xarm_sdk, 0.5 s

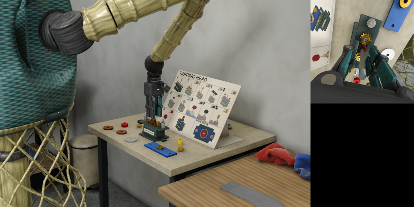R 543 -162 116, 0 0 -100, -99 15 0, 28. Base. Camera -811 -1478 708, 69 67 -28, 70 -72 1
arm.set_servo_cartesian([543.0, -162.4, 115.9, -179.9, -0.2, -98.4])
arm.set_gripper_position(211)
base.move(0.0, 0.0, 0.0)

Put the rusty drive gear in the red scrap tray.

arm.set_servo_cartesian([542.8, -162.9, 98.4, -179.6, -0.1, -98.4])
arm.set_gripper_position(215)
base.move(0.1, 0.0, 0.0)
